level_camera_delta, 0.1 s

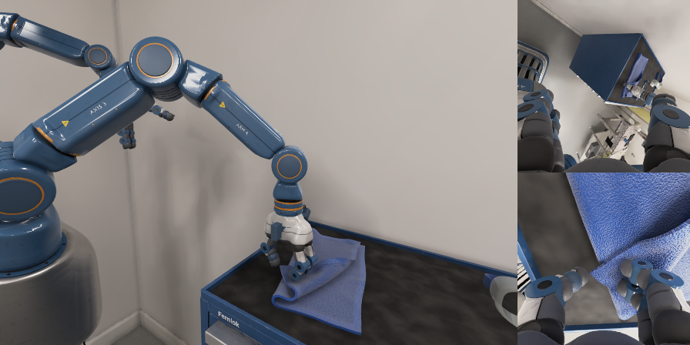R 67 311 517, 1 100 -1, 76 -2 -65, 37, tips 0 -31 116, 15 29 117, -15 29 117. L -315 44 756, 56 82 -11, 83 -56 3, 115, tips 0 72 116, 15 -71 117, -15 -71 117. Camera 1305, 0 21 98, 100 -2 0

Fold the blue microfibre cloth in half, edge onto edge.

R500506500500499500501t500500500i500500500m500500500 L500500500
